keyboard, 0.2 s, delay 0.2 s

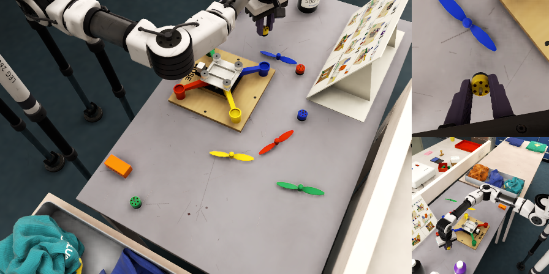R 115 837 827, 0 100 0, -87 1 -50, 23. Base. Camera 896, -6 87 49, 100 7 0

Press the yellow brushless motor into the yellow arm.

> a14 r22 s44 x23
